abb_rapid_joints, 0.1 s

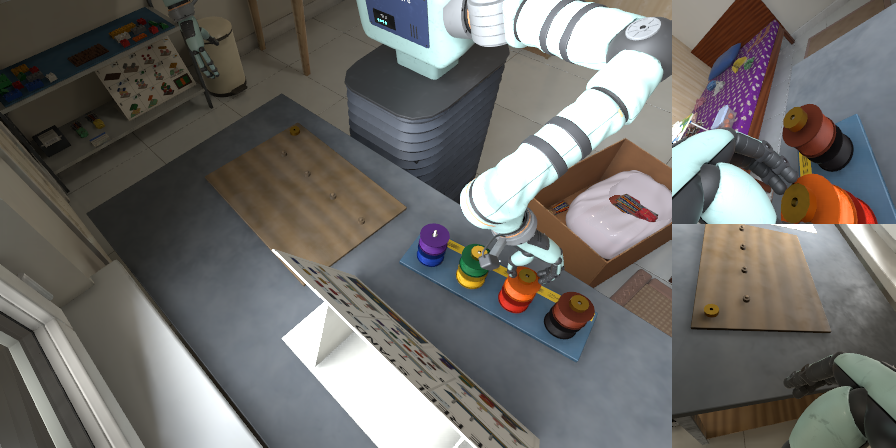R joints 40 94 -24 105 143 -94 12, 423 -366 901, -45 -3 -89, 64 69 -34, 81, tips 13 -10 103, 18 89 104, 3 90 105. L joints 96 97 -105 98 -136 115 -71, 414 555 849, 1 -1 -100, 60 -80 1, 34, tips 12 -16 104, 20 -62 105, 5 -63 105. Torso joints 161. Base. Camera 873 617 1500, -38 -47 -80, -72 70 -7
T_ROB_R: MoveAbsJ [40.0,94.1,-24.4,104.8,143.4,-93.6,11.8], vmax, fine, tool0;
T_ROB_R: g_MoveTo 80.6;
T_ROB_R: Set_thumb [12.6,-10.4,103.3];
T_ROB_R: Set_index [17.8,89.0,104.3];
T_ROB_R: Set_middle [3.4,89.7,105.3];
T_ROB_L: MoveAbsJ [96.5,97.5,-104.8,97.7,-136.3,114.9,-71.2], vmax, fine, tool0;
T_ROB_L: g_MoveTo 33.6;
T_ROB_L: Set_thumb [12.3,-16.4,104.3];
T_ROB_L: Set_index [20.2,-62.3,105.1];
T_ROB_L: Set_middle [5.5,-62.9,105.3];
Set_torso [160.7];
Set_base [0.0,0.0,0.0];

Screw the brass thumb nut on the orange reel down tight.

T_ROB_R: MoveAbsJ [39.9,94.2,-24.4,104.8,143.5,-93.5,11.8], vmax, fine, tool0;
T_ROB_R: Set_thumb [12.6,-10.3,103.3];
T_ROB_R: Set_middle [3.4,89.6,105.3];
T_ROB_L: MoveAbsJ [97.5,91.9,-107.2,85.3,-126.2,122.4,-61.0], vmax, fine, tool0;
T_ROB_L: Set_thumb [12.4,-16.2,104.4];
T_ROB_L: Set_index [20.2,-62.4,105.1];
T_ROB_L: Set_middle [5.5,-62.4,104.7];
